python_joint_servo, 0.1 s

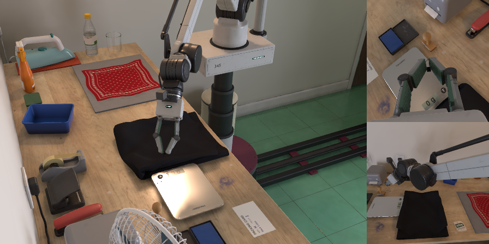R joints 43 53 121 9 46 167, 771 -647 1054, 59 -39 -71, -55 -83 0, 7. Torso joints 399. Camera 1680 -1011 1825, -75 35 -56, 41 91 1
arm.servo_j([0.748, 0.922, 2.112, 0.163, 0.802, 2.911])
arm.gripper.move(0.007)
torso.move(0.399)

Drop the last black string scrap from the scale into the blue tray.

arm.servo_j([0.797, 0.818, 2.056, 0.159, 0.801, 2.916])
arm.gripper.move(0.006)
